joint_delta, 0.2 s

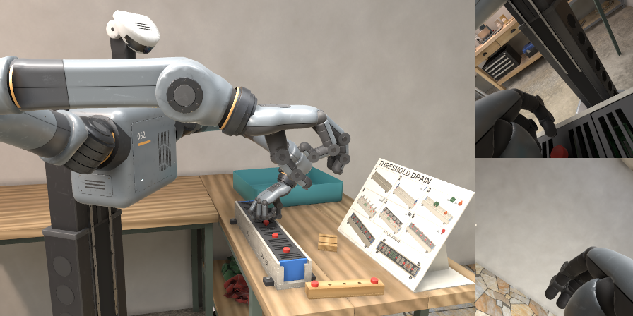R joints 51 117 -40 117 124 -24 -8, 589 -343 425, 45 22 -87, 79 37 50, 31, tips 17 23 124, 26 71 124, 6 70 124, -13 40 66. L joints 31 86 -45 120 120 -82 -100, 368 272 89, -1 -2 -100, 71 71 -3, 17, tips 17 -23 107, 26 -70 109, 6 -44 75, -13 -40 66. Torso joints 682. Base. Camera 645 -904 565, -30 93 -21, 95 31 0

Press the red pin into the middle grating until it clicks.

R500499501500498500502500t500500500i499499500m500500500r500500500 L509503508493510486501501t499500501i500500500m500500500r500500500 B500500500
